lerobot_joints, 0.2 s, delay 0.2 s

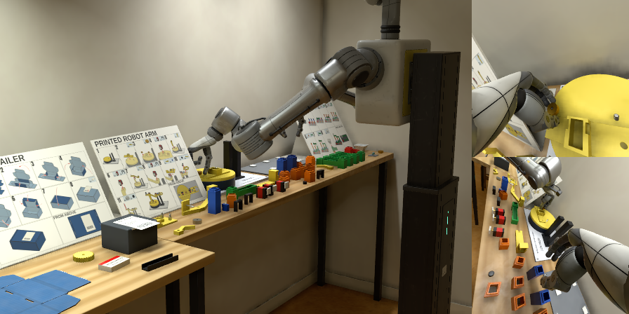R joints 30 51 -37 133 51 -74 20, 527 -157 192, 0 0 -100, 67 75 0, 43, tips 14 21 134, 26 80 135, 7 80 135, -11 43 71. L joints 40 35 -51 92 16 -90 88, 702 242 84, 0 0 -100, -82 -58 0, 28, tips 15 -28 134, 25 -72 136, 7 -73 135, -11 -43 71. Torso joints 803. Base. Camera -759 2057 604, 57 -80 -20, -82 -58 0
{"right_j1.pos": 29.7, "right_j2.pos": 50.7, "right_j3.pos": -37.3, "right_j4.pos": 133.4, "right_j5.pos": 50.8, "right_j6.pos": -74.4, "right_j7.pos": 20.4, "right_grip.pos": 41, "right_thumb_x.pos": 13.7, "right_thumb_y.pos": 20.9, "right_thumb_z.pos": 134.3, "right_index_x.pos": 25.7, "right_index_y.pos": 79.8, "right_index_z.pos": 135.0, "right_middle_x.pos": 7.3, "right_middle_y.pos": 80.2, "right_middle_z.pos": 135.3, "right_ring_x.pos": -10.7, "right_ring_y.pos": 43.4, "right_ring_z.pos": 71.3, "left_j1.pos": 40.2, "left_j2.pos": 35.0, "left_j3.pos": -51.0, "left_j4.pos": 92.3, "left_j5.pos": 15.8, "left_j6.pos": -89.6, "left_j7.pos": 87.6, "left_grip.pos": 27, "left_thumb_x.pos": 14.9, "left_thumb_y.pos": -28.4, "left_thumb_z.pos": 134.3, "left_index_x.pos": 25.2, "left_index_y.pos": -72.5, "left_index_z.pos": 135.6, "left_middle_x.pos": 6.8, "left_middle_y.pos": -73.0, "left_middle_z.pos": 134.9, "left_ring_x.pos": -10.8, "left_ring_y.pos": -43.3, "left_ring_z.pos": 71.1, "t1.pos": 802.6, "forward.pos": 0.0, "left.pos": 0.0, "turn_left.pos": 0.0}

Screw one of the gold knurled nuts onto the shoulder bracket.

{"right_j1.pos": 29.7, "right_j2.pos": 50.7, "right_j3.pos": -37.3, "right_j4.pos": 133.5, "right_j5.pos": 50.8, "right_j6.pos": -74.4, "right_j7.pos": 20.5, "right_grip.pos": 41, "right_thumb_x.pos": 13.5, "right_thumb_y.pos": 21.0, "right_thumb_z.pos": 134.3, "right_index_x.pos": 25.8, "right_index_y.pos": 79.9, "right_index_z.pos": 135.0, "right_middle_x.pos": 7.1, "right_middle_y.pos": 81.1, "right_middle_z.pos": 135.0, "right_ring_x.pos": -10.7, "right_ring_y.pos": 43.4, "right_ring_z.pos": 71.4, "left_j1.pos": 40.4, "left_j2.pos": 34.8, "left_j3.pos": -50.9, "left_j4.pos": 92.5, "left_j5.pos": 15.8, "left_j6.pos": -90.0, "left_j7.pos": 87.5, "left_grip.pos": 6, "left_thumb_x.pos": 15.4, "left_thumb_y.pos": -33.5, "left_thumb_z.pos": 133.6, "left_index_x.pos": 25.2, "left_index_y.pos": -66.7, "left_index_z.pos": 135.6, "left_middle_x.pos": 6.8, "left_middle_y.pos": -68.4, "left_middle_z.pos": 135.2, "left_ring_x.pos": -10.8, "left_ring_y.pos": -43.3, "left_ring_z.pos": 70.9, "t1.pos": 802.4, "forward.pos": 0.0, "left.pos": -0.1, "turn_left.pos": 0.0}
